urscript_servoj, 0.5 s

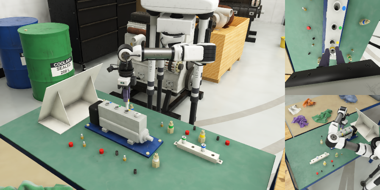R joints -42 105 84 110 73 91 17, 679 -121 237, -1 0 -100, -100 -7 1, 19. Torso joints 669. Base. Camera 1612 250 809, -83 -26 -48, -30 95 1
servoj([-0.7278, 1.8341, 1.4606, 1.9215, 1.2788, 1.5822, 0.2908])
rq_move(210)
set_torso([0.669])
set_base([0.000, 0.000, 0.0000])

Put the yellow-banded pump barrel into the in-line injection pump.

servoj([-0.7191, 1.8011, 1.5089, 1.9417, 1.3295, 1.5380, 0.2742])
rq_move(254)
